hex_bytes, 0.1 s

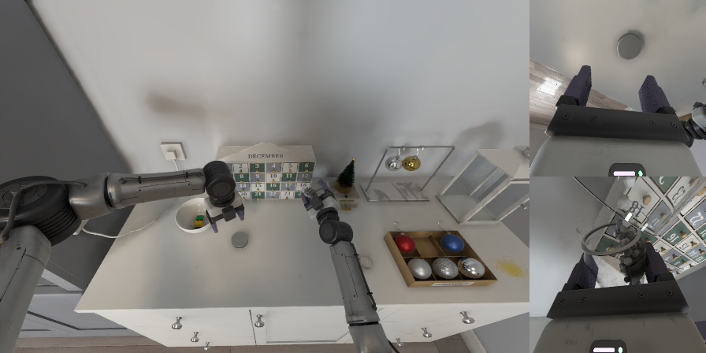R 179 531 495, -19 0 98, -71 69 -14, 71. L -116 521 364, 0 100 0, 86 0 51, 76. Base. Camera 1524, 0 68 73, 100 0 0

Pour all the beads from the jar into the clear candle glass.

7FE7F08037FF801881591800800800800800800322800800800
